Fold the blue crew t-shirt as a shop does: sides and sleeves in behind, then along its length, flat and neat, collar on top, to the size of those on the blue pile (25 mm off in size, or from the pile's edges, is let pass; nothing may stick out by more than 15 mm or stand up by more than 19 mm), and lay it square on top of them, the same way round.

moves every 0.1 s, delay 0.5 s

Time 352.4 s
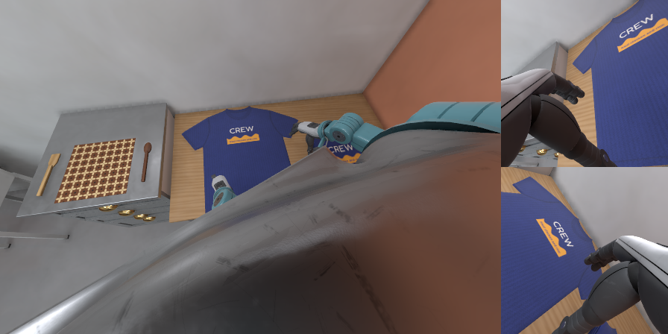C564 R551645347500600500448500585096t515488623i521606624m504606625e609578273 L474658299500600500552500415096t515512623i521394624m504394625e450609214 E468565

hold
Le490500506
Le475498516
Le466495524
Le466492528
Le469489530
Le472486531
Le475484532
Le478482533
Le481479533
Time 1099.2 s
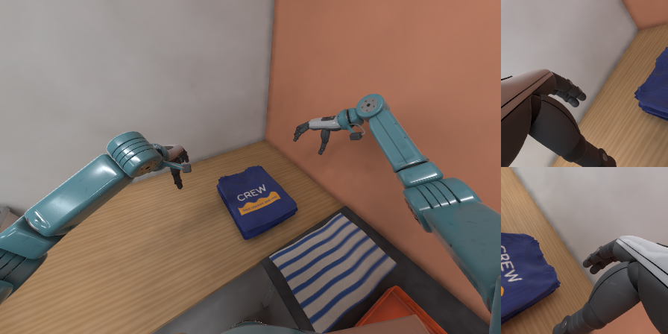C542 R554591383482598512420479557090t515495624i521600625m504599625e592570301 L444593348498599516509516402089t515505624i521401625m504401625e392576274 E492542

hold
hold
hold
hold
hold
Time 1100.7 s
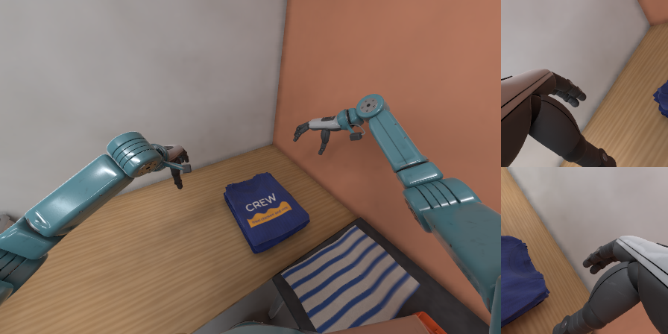C542 R554591383482598512420479556090t515495624i521600625m504599625e593572299 L444594348498599516509516402089t515505624i521401625m504401625e395579272 E492542

R500519500e501522502 L500519500e503525503
R500520500e501523502 L500520500e502526503
R500521500e501524502 L500521500e503526503
R500522500499500500500e501524502 L500521500499500500500e503526503
R500521500e501524502 L500521500e503527503
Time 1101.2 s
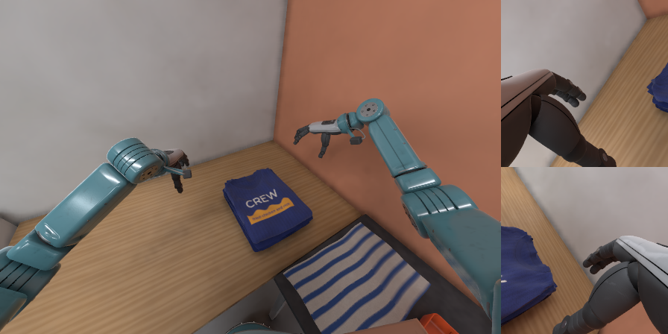C542 R554593380482598512420479556090t515495624i521600625m504599625e593575297 L444596346498599516509516402089t515505624i521401625m504401625e398584269 E492542

R500520500e502524502 L500521500e503527503
R500520500e502524502 L500521500e503527503
R500520500e502524502 L500520500e503527503
R500521500e502525501 L500520500e504528502
R500520500e503524501 L500519500e505528502
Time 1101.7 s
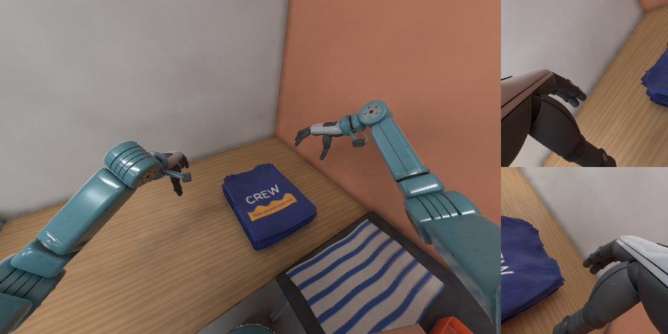C542 R555594377482598511420479557090t515495624i521600625m504599625e594576295 L444595343498599516509516402089t515505624i521401625m504401625e400587267 E492542

R500516500e503522502 L500516500e505527504
R500509499501500500500e503519503 L501510500501500500500e505523506
Le505514504
L500500499
hold
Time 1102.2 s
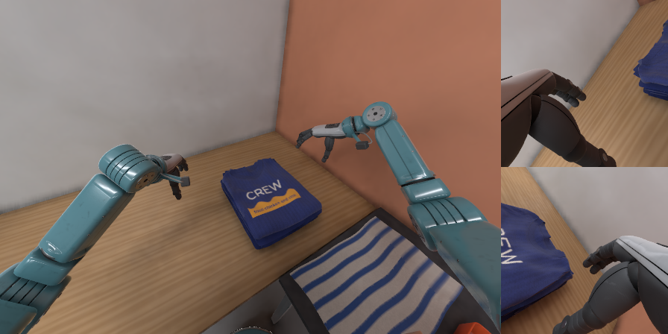C542 R555593373482598511420479557090t515495624i521600625m504599625e596578292 L445595339498599515509516402089t515505624i521401625m504401625e402591265 E492542

hold
hold
R495502503500501500500 L504501505
R490502506500502501500 L509501510501501500500
R486502508501502501500 L512501513502501500500
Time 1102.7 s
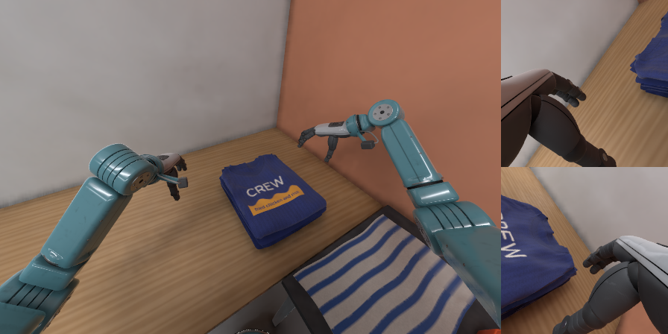C542 R556590371483598512420479557090t515495624i521600625m504599625e597577290 L445592337498599516509517402089t515505624i521401625m504401625e404591264 E492542

R485502509501502501500 L512502514503501500500
R484502509501503501500 L514502515503501500500
R483503510501503502500 L515501516503501500500
R482503511502504502500 L516501517503502500500
R481503511502504502500 L517502519503502500500
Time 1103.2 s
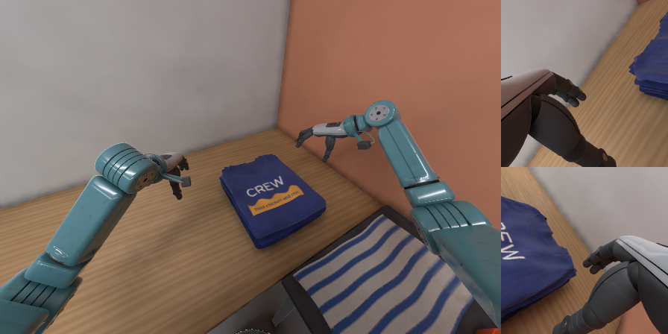C542 R553591373482598513422478558090t515495624i521600625m504599625e595577291 L448593339498599517508517402089t515505624i521401625m504401625e407591266 E492542

R479503512502504501500 L517502520503502500500
R478503513502504502500 L519501520504502500500
R478503513502504502500 L519502521504501500500
R478504512502504502500 L519502521504501500500
R477503512502504502500 L520502521504502500500
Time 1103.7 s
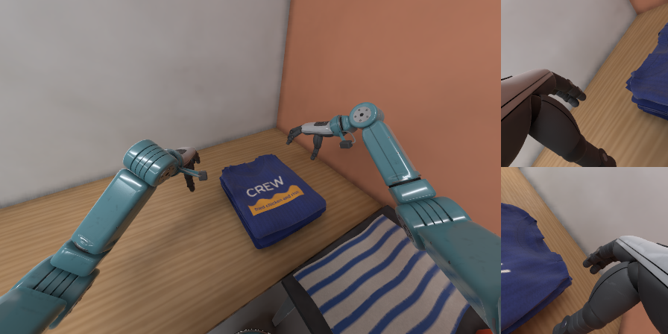C542 R544592378480597516426475562090t515495624i521600625m504599625e589578294 L455593348499598522506522403089t515505624i521401625m504401625e413590271 E492542

R478503513502505502500 L519502521504502500500
R479505513502505502500 L518503520503502500500
R480507512502504501500 L517504519503502500500
R481508510502503501500 L516506518503502500500
R483509509501502501500 L515508517503501500500
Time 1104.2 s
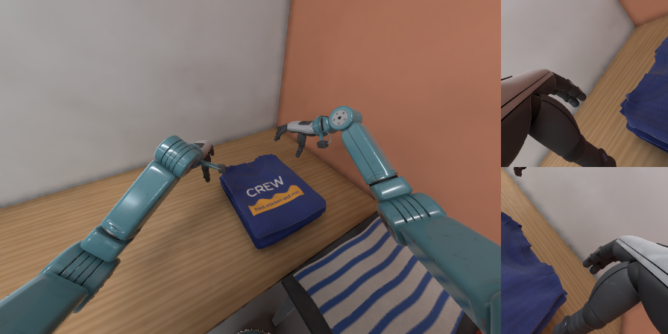C542 R532594385478595520431470566090t515495624i521600625m504599625e580579298 L466594359499596528503528404089t515505624i521401625m504401625e422588276 E492542

R486512508 L513511515
R488513507 L510513513
R490515506 L508514511
R492514506 L507514510
R493513505 L507514509
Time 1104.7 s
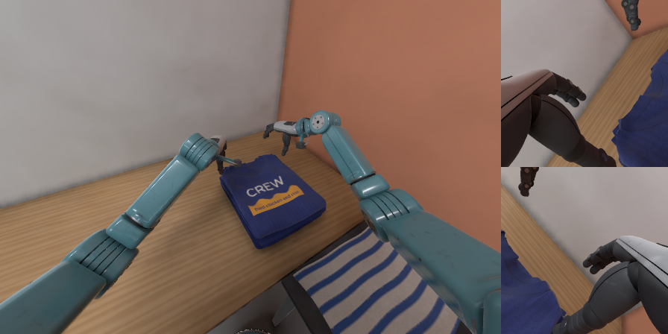C542 R522597391477594525437466570090t515495624i521600625m504599625e572579300 L475596370500594533500533406089t515505624i521401625m504401625e430586280 E492542

R494511504 L505513507
R496507502 L503508504
hold
hold
hold
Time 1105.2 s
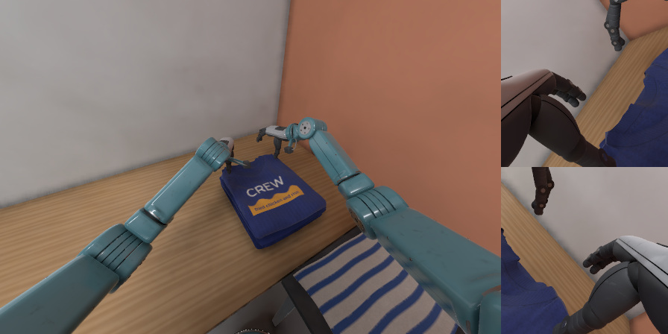C542 R516604395477594525437466570090t515495624i521600625m504599625e566579301 L480603376500594534500534406089t515505624i521401625m504401625e436585281 E492542

R500500500500501500500 L500500500
R500501500
R500502500 L500502500
R500503500 L500503500
R500504500 L500504500
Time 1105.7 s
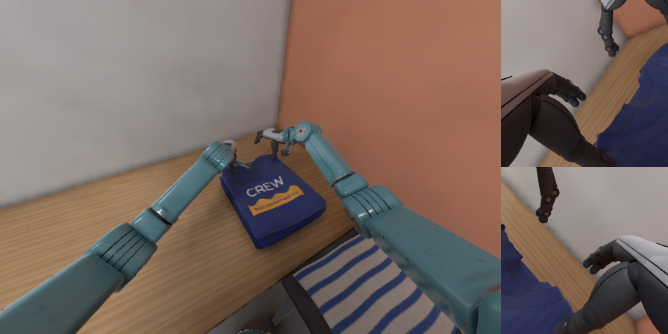C542 R514606396477594525437466570090t515495624i521600625m504599625e565579301 L481606378500594534500534406089t515505624i521401625m504401625e437585281 E492542

R500504500 L500504500
R500504500 L500505500
R500504500 L500504500
R500505500 L500504500
R500505500 L500504500
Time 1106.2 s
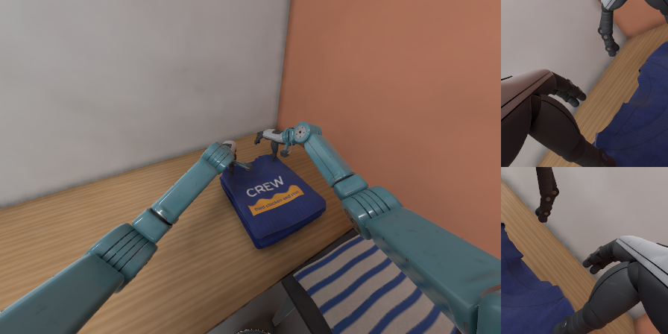C542 R514607396477594525438466571090t515495624i521600625m504599625e564579301 L481607378500594534500534406089t515505624i521401625m504401625e437585281 E492542

R500504500 L500505500
R500504500 L500505500
R500504500 L500504500
R500504500 L500504500
R500504500 L500504500
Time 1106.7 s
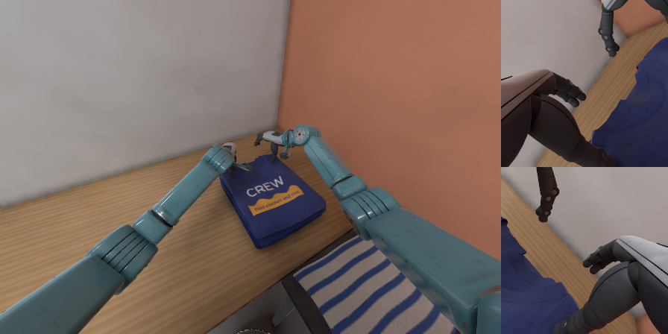C542 R514610396477594525438466571090t515495624i521600625m504599625e564580301 L481609378500594534500534406089t515505624i521401625m504401625e437586281 E492542

R500505500 L500505500
R500506500 L500506500
R500500500 L500500500
Lt501501500
hold
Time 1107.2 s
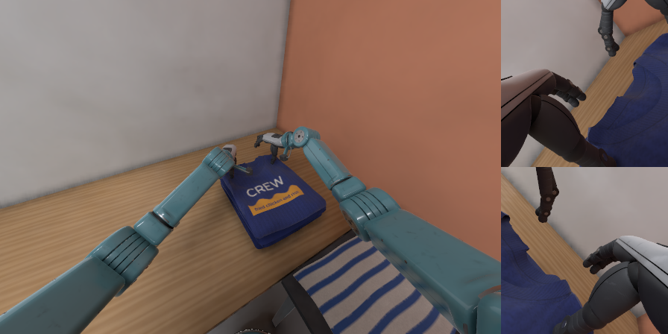C542 R514611396477594525438466571090t515495624i521600625m504599625e564580301 L481611378500594534500534406089t515505624i521401625m504401625e438586280 E492542

hold
Lt501501500
Rt501499500
hold
Lt501502500
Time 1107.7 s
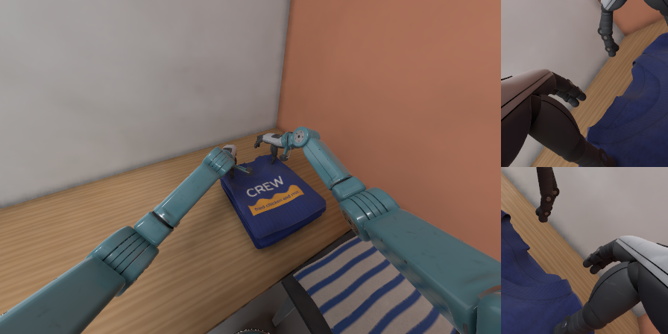C542 R514611396478594525438467571090t515495624i521600625m504599625e564580301 L481611378500594534500534406089t515505625i521401625m504401625e438586280 E492542

R501502500 L500502500
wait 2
L500502500
Rt500498500
Lt501503499
R500502500
L500503500
Lt501503499
Rt500497499 L500502500
Lt501503499
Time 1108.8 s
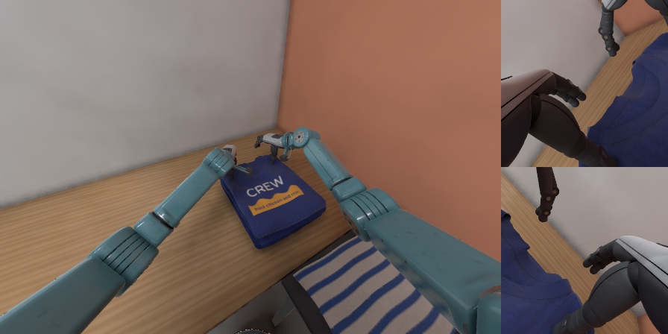C542 R515612396478594525438466571089t515495625i521600625m504599625e564580301 L481611378500594534500534406089t515505625i521401625m504401625e438586280 E492542

hold
Rt500497499
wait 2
R500502501t500497499
R500502502 L500502502
R499502503
L499502503
R500502503 L499503503
R500502503t499499500 L499502503t500501500
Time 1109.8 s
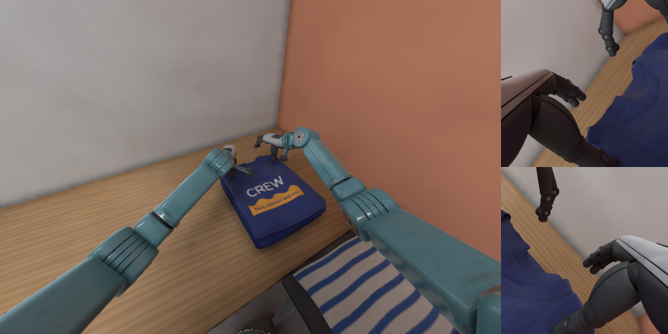C542 R515612396478594525438466571090t515495624i521600625m504599625e564580301 L481611378500594534500534406090t515506624i521401625m504401625e438586280 E492542

R499502503t498500500 L499502503
R499502503t497501500 L499503504
R500502503t497502500 L499502504t499498501
R500502504t497503501 L499502504t499496501
R499502504t496504501 Lt499495501
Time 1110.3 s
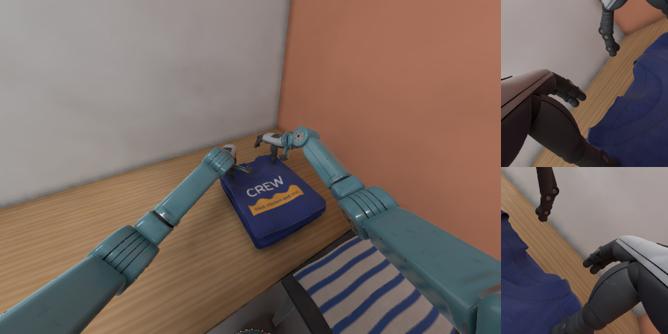C542 R514612397478594525438467571092t517492624i521600625m504599625e563579302 L481612379500594534500534406092t516508624i521401625m504401625e438585281 E492542

R499502504t496505501 L499502504t499494501
R500502504t496506501 L498502504t499494501
R500502504 L498502504
Rt497505501 L498502504t500495501
R499502502t498505501
